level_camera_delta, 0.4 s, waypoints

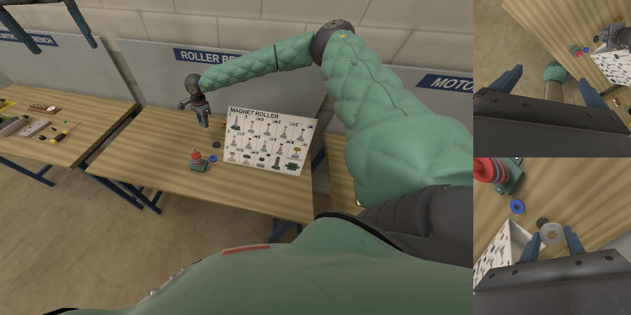R -174 560 647, 0 100 0, -70 0 72, 47. L -413 142 443, 0 100 0, 95 0 31, 110. Base. Head -18 53. Camera 731, 0 80 60, 100 0 0

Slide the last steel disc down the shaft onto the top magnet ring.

R472467339500486500490 L500499500500500500500 B500500500 E500500
